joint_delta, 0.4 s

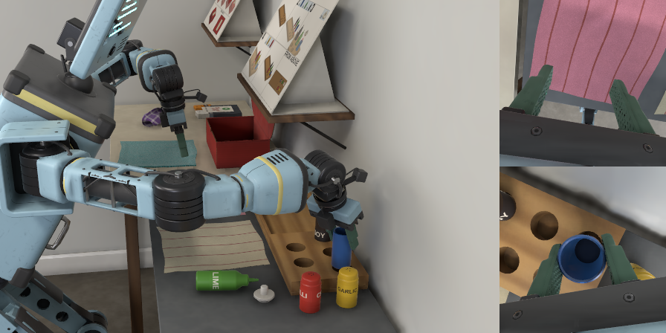R joints 121 44 -88 65 97 -67 -17, 704 -323 108, 34 26 -90, 60 -80 0, 43. L joints 142 59 -99 137 -86 87 -103, 393 232 147, 18 1 -98, 0 -100 -1, 66. Torso joints 353. Base. Camera 258 -1633 798, 16 92 -35, 99 -17 1

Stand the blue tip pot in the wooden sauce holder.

R496491474488511529494490 L502500501500502501499500 T499 B500500500
